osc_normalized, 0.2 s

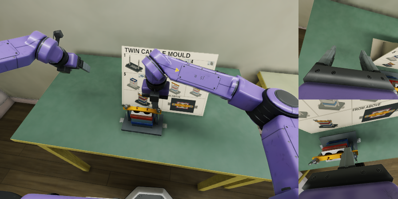R 469 1 997, -1 0 -100, -8 -100 0, 0. L 606 350 1054, 53 -3 -85, -6 -100 0, 74. Base. Camera 124 5 1495, 59 3 -80, 6 -100 0

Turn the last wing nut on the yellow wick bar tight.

[-0.013, -0.117, -0.002, 0.000, 0.000, 0.000, 1.00, 0.000, 0.000, 0.000, 0.000, 0.000, 0.000, -0.58, 0.000, 0.000, 0.000]
